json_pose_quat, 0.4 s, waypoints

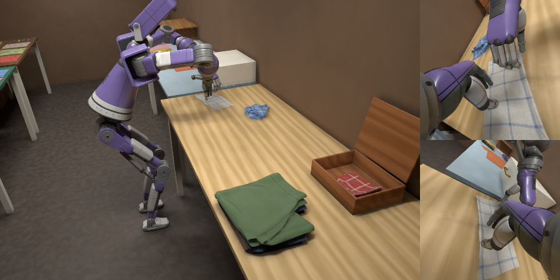R 445 1 62, 0 0 -100, 29 96 0, 38, tips 15 20 125, 21 73 125, 4 74 125, -13 74 122. L 511 103 62, 0 0 -100, -55 83 0, 38, tips 15 -20 124, 21 -73 125, 4 -73 125, -12 -74 121. Base. Camera -70 -1841 820, 24 84 -49, 95 -30 -5
{"right": {"position": [0.445, 0.001, 0.062], "rotation": [0.000, -0.149, -0.989, 0.002], "gripper": 0.038, "thumb": [0.015, 0.020, 0.125], "index": [0.021, 0.073, 0.125], "middle": [0.004, 0.074, 0.125], "ring": [-0.013, 0.074, 0.122]}, "left": {"position": [0.511, 0.103, 0.062], "rotation": [0.001, 0.288, -0.958, -0.002], "gripper": 0.038, "thumb": [0.015, -0.020, 0.124], "index": [0.021, -0.073, 0.125], "middle": [0.004, -0.073, 0.125], "ring": [-0.012, -0.074, 0.121]}, "base": [0.000, 0.000, 0.000]}

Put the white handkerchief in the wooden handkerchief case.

{"right": {"position": [0.452, 0.044, 0.044], "rotation": [0.001, 0.093, -0.996, 0.000]}, "left": {"position": [0.531, 0.065, 0.044], "rotation": [0.000, 0.111, -0.994, 0.000]}}
